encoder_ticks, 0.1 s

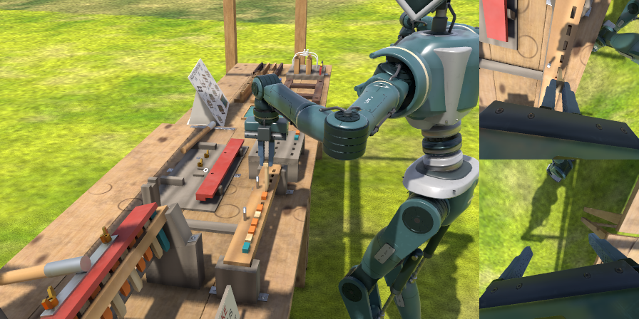R joints 107 98 -88 134 -79 105 -103, 266 -381 266, -1 0 -100, 64 77 -1, 110. L joints 111 105 -107 127 -92 96 -38, 279 437 194, 0 0 -100, -87 -49 0, 13. Torso joints 445. Base. Camera -401 1260 703, 62 -66 -43, -73 -68 -3
3264,3168,1045,3572,1154,3246,873,110,3311,3241,830,3491,997,3136,1619,13,445,0,0,2048

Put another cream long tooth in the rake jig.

3264,3168,1045,3572,1154,3247,873,110,3292,3245,811,3490,977,3103,1615,7,444,0,0,2048
